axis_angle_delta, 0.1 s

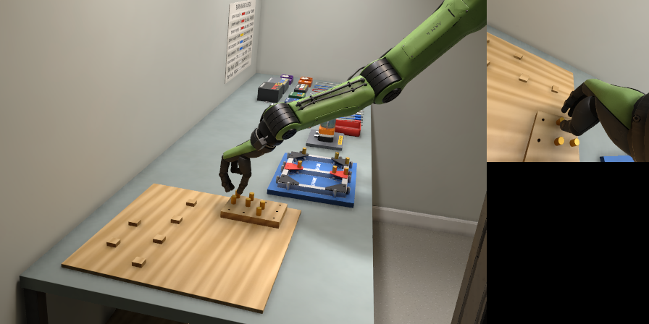R 438 -570 72, 0 0 -100, 17 -98 0, 15, tips 15 32 124, 24 61 126, 6 62 126, -10 41 66. Base. Camera 1280 227 592, -69 -63 -36, -70 72 7

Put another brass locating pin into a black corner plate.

position: -0.2 -0.2 -1.3; rotation: 0.05 0.11 0.99 2.4; thumb: 0.0 0.0 0.0; index: 0.0 0.0 0.0; middle: 0.0 0.0 0.0; ring: 0.0 0.0 -0.1
